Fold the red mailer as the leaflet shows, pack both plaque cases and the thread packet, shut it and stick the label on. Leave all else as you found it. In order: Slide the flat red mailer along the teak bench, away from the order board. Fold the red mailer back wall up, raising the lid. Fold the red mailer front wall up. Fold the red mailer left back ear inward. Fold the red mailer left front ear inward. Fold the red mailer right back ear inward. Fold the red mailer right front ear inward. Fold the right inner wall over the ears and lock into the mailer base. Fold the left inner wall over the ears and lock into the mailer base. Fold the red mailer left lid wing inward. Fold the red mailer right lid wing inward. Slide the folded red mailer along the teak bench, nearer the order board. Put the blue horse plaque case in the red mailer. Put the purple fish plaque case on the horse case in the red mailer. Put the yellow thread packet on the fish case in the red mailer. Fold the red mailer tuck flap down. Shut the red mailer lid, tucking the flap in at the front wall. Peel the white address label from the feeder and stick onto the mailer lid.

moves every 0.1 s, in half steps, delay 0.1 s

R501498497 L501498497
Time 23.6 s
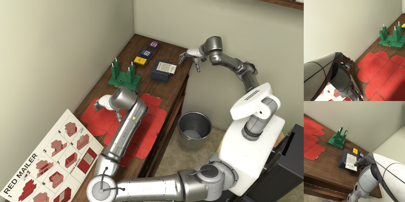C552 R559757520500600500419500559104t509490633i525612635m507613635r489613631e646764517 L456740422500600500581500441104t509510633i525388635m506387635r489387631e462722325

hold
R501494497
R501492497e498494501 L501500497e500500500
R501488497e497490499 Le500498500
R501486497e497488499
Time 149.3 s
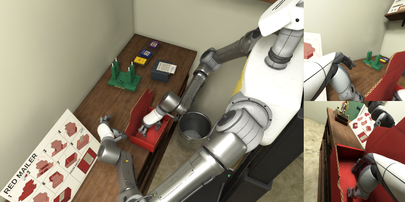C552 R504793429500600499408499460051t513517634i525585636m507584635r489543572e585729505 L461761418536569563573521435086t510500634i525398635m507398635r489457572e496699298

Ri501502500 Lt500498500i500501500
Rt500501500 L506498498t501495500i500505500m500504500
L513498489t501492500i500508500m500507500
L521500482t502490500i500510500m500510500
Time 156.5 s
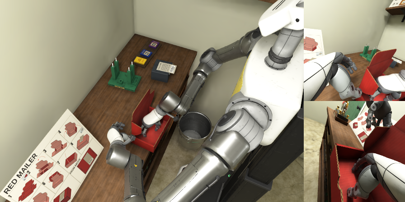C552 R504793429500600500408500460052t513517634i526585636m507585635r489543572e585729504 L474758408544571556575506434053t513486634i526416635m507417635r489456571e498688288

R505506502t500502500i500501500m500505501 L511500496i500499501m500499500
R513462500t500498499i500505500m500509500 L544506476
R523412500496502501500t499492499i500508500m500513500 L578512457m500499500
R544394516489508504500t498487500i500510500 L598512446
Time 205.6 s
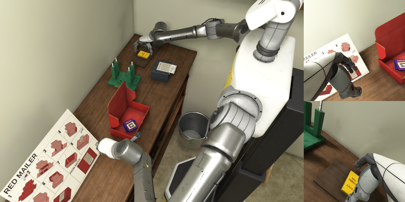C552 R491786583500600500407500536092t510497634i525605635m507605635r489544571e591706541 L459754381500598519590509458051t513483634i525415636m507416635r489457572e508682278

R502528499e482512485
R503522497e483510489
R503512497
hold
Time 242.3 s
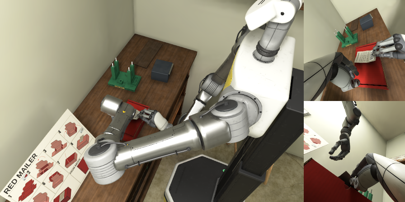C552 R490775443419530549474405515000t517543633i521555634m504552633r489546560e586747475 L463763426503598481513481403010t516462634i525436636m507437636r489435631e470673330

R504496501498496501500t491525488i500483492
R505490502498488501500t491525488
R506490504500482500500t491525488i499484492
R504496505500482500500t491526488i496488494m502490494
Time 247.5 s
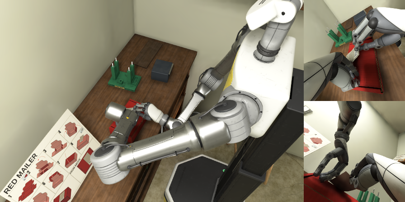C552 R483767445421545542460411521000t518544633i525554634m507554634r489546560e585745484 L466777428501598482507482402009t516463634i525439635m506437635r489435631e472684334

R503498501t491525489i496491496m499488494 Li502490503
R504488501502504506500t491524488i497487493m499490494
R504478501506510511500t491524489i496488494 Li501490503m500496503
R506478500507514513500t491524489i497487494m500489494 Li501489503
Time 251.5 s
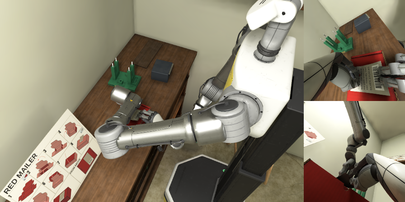C552 R490774443426530560476405519000t518544633i528553634m508556635r489546560e585747467 L471777452501598482504482402007t516463634i524441634m506439634r489435631e471687356

Rt491524489 Li501492502
R500498500497502497500t496516494i497493497m498493497 Li501491503m501494503
R499496503489502487500t498505498i500498499m499498499 Li501490503
R498492505481500477500t500499500i501500500m501500500 Li501489504m501493504
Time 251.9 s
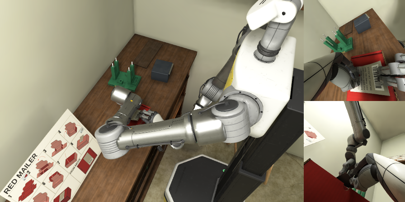C552 R490774442427532560475405520000t518544633i526554634m508556635r489546560e585748467 L471778452501598482504482402006t516463634i524441633m506439633r489435631e471687356

R496488508477500472500m501500500e521504524 Li501488504
R494488508477500472500t500499500i501501500m500501500e517502519 Li501488504m501493504
R494490508477500472500t500499500e517502511 Li502487504m501493504
R494490508477500472500t500497500i501504500m500504499 Lm500492504
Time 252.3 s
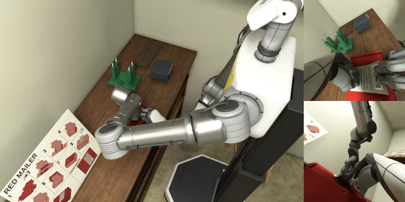C552 R490773443435554554458416534000t517542633i527555635m509557636r489546560e590748470 L471777452500598482504482402007t516463634i524440634m507438634r489435631e471687356

R494492508477500472500t499491500i500509500m500509499r500499503 Li502486503
R494494508477500472500t498489501i499509501m499509500r500499506 Li502485503m500492504
R494496508475500473500t498489502i499507501r500499506 Lm500491504
R494496506475500473500t499492502i499504501m499502501r500499506 Li502484504
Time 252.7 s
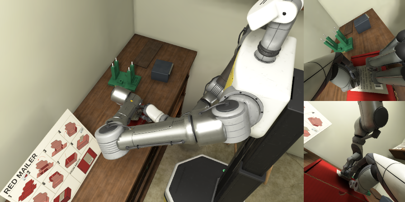C552 R489773444449575542442434547013t516535633i527563635m508565635r489545563e593749470 L471777452500598482504482402008t516463634i524439634m506438634r489435631e471687356

R496496506477500472500t499495501i499502500r500499505
R498498505480500473500r500499504 Li503483504m501490505
R506498500488500483500t500498500r500499502
R513498495t500499500e501502497 Li503482504
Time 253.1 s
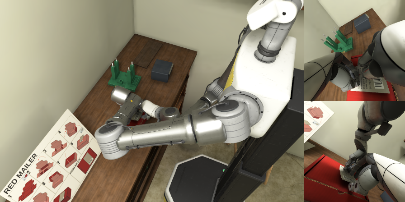C552 R488773444466590527430457557021t515529634i526566635m507567636r489544570e594749467 L471777452500598482504482402008t516463634i524439634m506438634r489435631e471687356

R518498491e504502501 Lm500489505
R519498493t500502500 Li503481505
R519500493t501504500 Lm500489505
R520500491t501505500 Li503481504
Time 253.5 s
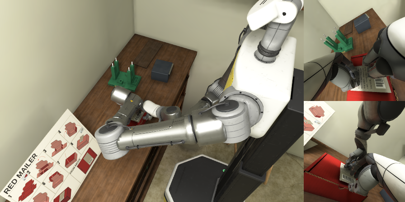C552 R491773443469591526429459558022t515529634i526567635m507567636r489543571e595750467 L470777451500598482504482402009t516463634i524438634m507437635r489435631e471687356

R522500490 Li503480504
R521500493
R513500495t500501500
Li504479504
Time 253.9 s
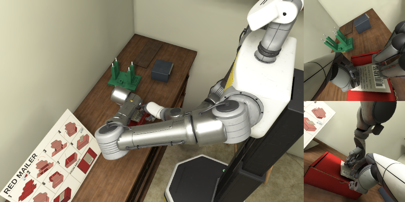C552 R496773441468591526429459558017t516534634i526567635m507567636r489543571e599750466 L470777451500598482504482402009t516463634i524438635m506437635r489435631e471687356

Lm501489505
hold
Li504478504
hold
R499502504 Li504478503
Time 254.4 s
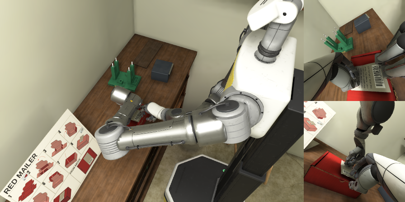C552 R497773440469591526429459558016t516534634i526567635m507567636r489543571e599750465 L470777451500598482504482402009t516463634i525438635m507436635r489435631e471687356

Li504477503
hold
R499500503 Lm500489505
hold
hold
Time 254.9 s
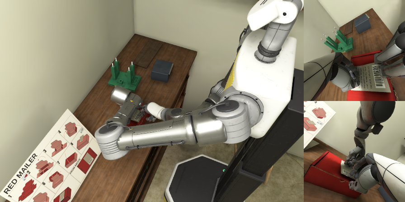C552 R496773440469591526429459558016t516534634i526567635m507567636r489543571e599750466 L470777451500598482504482402010t516463634i525436635m507436635r489435631e471687356

R514484522t499496500i500504500m499503500 L501510496497498499500i503478504
R535462556499498503500t499493500i500507500m499507500e536500549 L500494494497494499500
R553458583498492507500t498490500i500510500m500510500e561494587 L520486484497494499500i503482503m500490503
R560466596498482511500t498489499i500511500m500511499e581482615 L555486474i501491501m500495501
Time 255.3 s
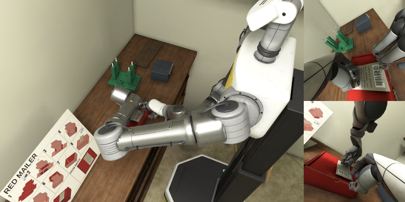C552 R498771444468591526429459558020t516532634i526569635m507569636r489543571e603751470 L470776451501598482505482402015t516463634i526430637m507433637r489435631e470686355

R564472596497476516500t498490499i500510500m500510499e596464633 L559494475i500501500m500503498
R566474595496474518500e602444642 L533508484i498516498m500509497
R562478597496474518500m500503500e602424642 L511522494i497518497m500509496
R558480596496472518500e600404637 L502528499i498515497
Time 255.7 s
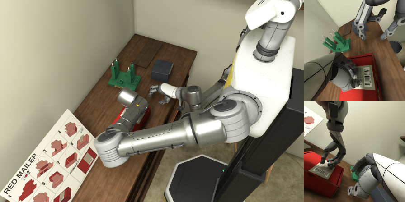C552 R512763466455588517425453547047t513519634i526582635m507583635r489543571e623743498 L479775446501598481507481402021t516463634i527421639m507430638r489435631e471689349

R543484572496480514500e573418597 L499522498m500503499
R521494531 L499518492498498501500i500502499
R503500503501498502500 L498506488
L499490485
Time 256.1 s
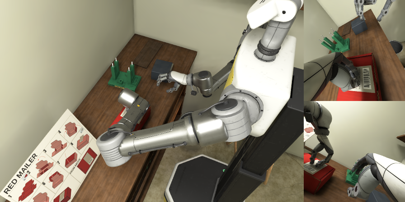C552 R521759480445583507424447537049t513518633i526583635m507583635r489543571e638728518 L479777448501598482507482402009t516463634i525438635m507437635r489435631e472690350

R499498496500500500500 L521478482i500498501m500498501
L556476474m500499500
L556492474
L529508485
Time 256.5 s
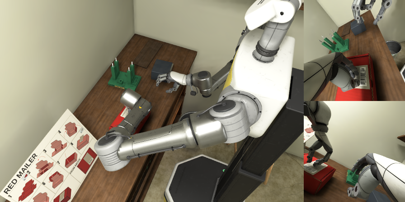C552 R520759480445583507424447537049t513518633i526583635m507583635r489543571e638728518 L484774444501598481507481402010t516463634i525436635m507436636r489435631e472691346

R501500497 L509524497
L500532500
L499524498
hold
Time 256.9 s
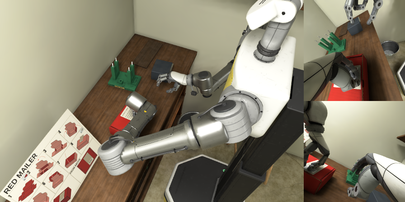C552 R520759480445583507424447537049t513518633i526583635m507583635r489543571e638728518 L488778443501598481507481402008t516463634i525439635m507438635r489435631e474694345

L499514492i500496502
Li501495502m500497502
Li501494502m500496502
Li501493502
L499514490i501492502m500495502
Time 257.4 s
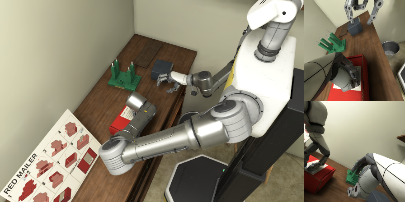C552 R520759480445583507424447537049t513518633i526583635m507583635r489543571e638728518 L488778443501598482507482402008t516463634i524440634m506438634r489435631e474695345

Li501492503m500494503
Li501491503
R500498494 Li501491503m500494503
Li501490503
Li502489503m500493503
hold
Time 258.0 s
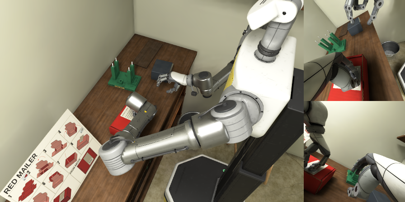C552 R520759479445583507424447537049t513518633i526583635m507583635r489543571e638729517 L488778443501598482507482402008t516463634i524439634m506438634r489435631e475695345

Li502488504
L497512492t500501500i502487504m501491504r500499500
L497494492t499505500i502482503m501487503r500495500
L499470492t499508500i501477502m501483503r500492500e488472496
L498440488503496501500t498510500i501475500m500482501r500490500e486462479
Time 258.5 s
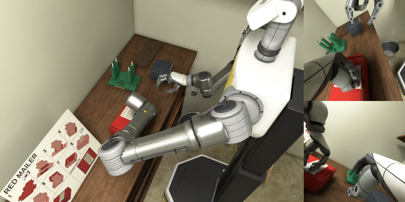C552 R520759479445583507424447537049t513518633i526583635m507583635r489543571e638729517 L488776442501598481507481402021t516465634i526427637m507429637r489433631e474694345

L498420475508490504500t498511499i499493498m499492498r500489500e492464454
L493436443520474508500t498511500m499496498r500489500
L488468413532460512500t499509500r500491500
L484486395536452513500r500495500
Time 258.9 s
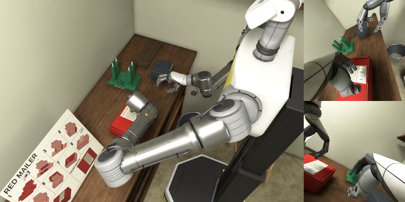C552 R520759480445583507424447537049t513518633i526583635m507583635r489543571e638728517 L486763435499600492521492403046t514479634i525416636m506417636r489419631e474689333

L483492392537452514500
L481496394538452516500
L483498398538450516500e643552377
L485498399538450516500
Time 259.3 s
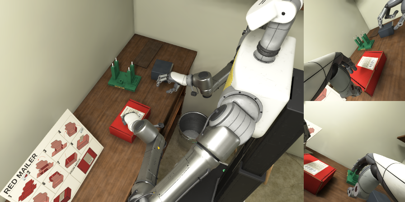C552 R520759479445583507424447537049t513518633i526583635m507583635r489543571e638728517 L481761413487598518554522419050t513482634i525416635m506416636r489416631e498702300

L487496398538450516500
L487498398538450516500
L487500403536454517500e678550464
L494502434523470511500
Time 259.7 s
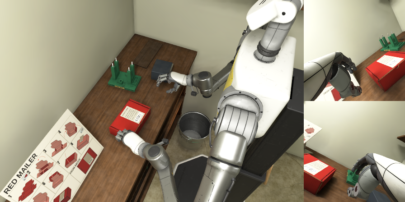C552 R520759479445583507424447537049t513518633i526583635m507583635r489543571e638728517 L477759393467587536574547452050t513482634i525416635m506416636r489416631e533712281

L499504475508486506500
hold
hold
hold
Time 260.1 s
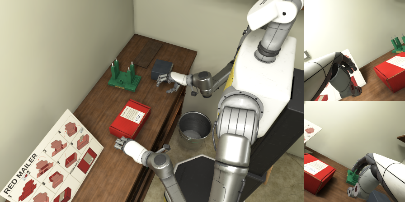C552 R520759479445583507424447537049t513518633i526583635m507583635r489543571e638729517 L475759387460583538576553463050t513482634i525416635m506416636r489416631e548717279

L503498497
hold
hold
hold
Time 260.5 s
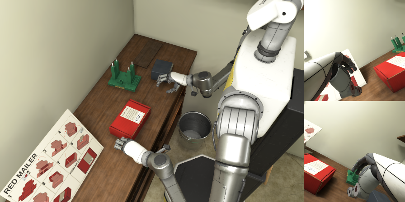C552 R520759479445583507424447537049t513518633i526583635m507583635r489543571e638729517 L476759387460583538576553463050t513482634i525416635m506416636r489416631e548717279

hold
hold
hold
hold
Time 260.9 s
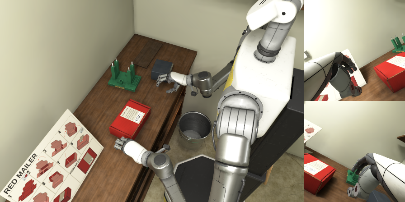C552 R520759479445583507424447537049t513518633i526583635m507583635r489543571e638729517 L475759387460583538576553463050t513482634i525416635m506416636r489416631e548717279

hold
hold
hold
hold
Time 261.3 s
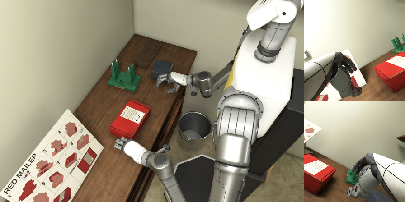C552 R520759479445583507424447537049t513518633i526583635m507583635r489543571e638729517 L476759387460583538576553463050t513482634i525416635m506416636r489416631e548717279

done
